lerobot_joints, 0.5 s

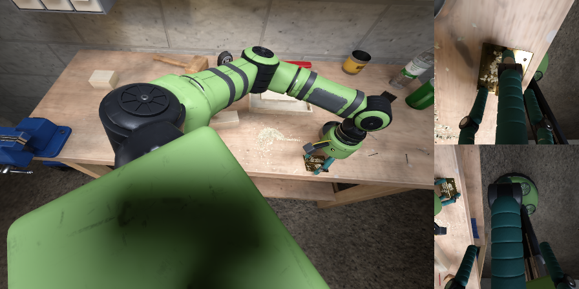R joints 121 41 -99 111 -64 93 -111, 408 -138 280, 0 0 -100, 0 -100 0, 102. L joints 73 23 -86 83 82 -85 68, 484 56 20, -10 -8 -99, 14 -99 7, 60. Torso joints 779. Camera 83 55 549, 25 40 -88, 85 -53 0
{"right_j1.pos": 121.3, "right_j2.pos": 40.5, "right_j3.pos": -98.9, "right_j4.pos": 110.5, "right_j5.pos": -63.9, "right_j6.pos": 92.9, "right_j7.pos": -111.2, "right_grip.pos": 100, "left_j1.pos": 73.0, "left_j2.pos": 22.6, "left_j3.pos": -85.8, "left_j4.pos": 83.0, "left_j5.pos": 82.4, "left_j6.pos": -84.6, "left_j7.pos": 67.8, "left_grip.pos": 59, "t1.pos": 779.4}

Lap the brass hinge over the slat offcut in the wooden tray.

{"right_j1.pos": 121.3, "right_j2.pos": 40.6, "right_j3.pos": -98.9, "right_j4.pos": 110.6, "right_j5.pos": -63.9, "right_j6.pos": 92.9, "right_j7.pos": -111.1, "right_grip.pos": 100, "left_j1.pos": 71.2, "left_j2.pos": 22.4, "left_j3.pos": -85.1, "left_j4.pos": 84.9, "left_j5.pos": 80.2, "left_j6.pos": -82.8, "left_j7.pos": 82.5, "left_grip.pos": 100, "t1.pos": 779.4}
